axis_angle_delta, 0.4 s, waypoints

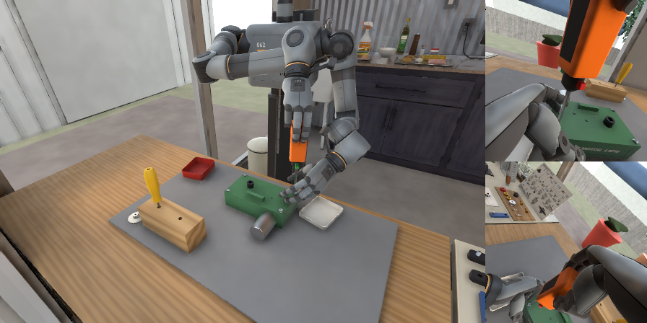R 554 202 265, 0 -2 -100, 96 27 0, 36, tips 17 20 124, 26 72 124, 6 72 125, -14 42 57. L 554 184 85, 9 -79 -61, -100 -9 -3, 79, tips 17 1 123, 28 -95 125, 6 -94 125, -13 -41 67. Camera 1143 325 548, -76 -38 -53, -42 91 -4

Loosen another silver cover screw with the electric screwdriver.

right position: 0.0 0.2 -0.1; rotation: 0.92 -0.39 0.00 0.2; gripper: 2.1; thumb: 0.3 3.1 -0.9; index: -0.1 -1.5 -0.4; middle: 0.0 -1.6 -0.5; ring: 0.0 -0.1 0.0
left position: -0.1 0.0 -0.6; rotation: 0.03 1.00 -0.04 1.3; gripper: 8.0; thumb: 0.0 0.1 0.0; index: 0.0 0.0 0.0; middle: 0.0 -0.1 0.0; ring: 0.0 0.0 0.0
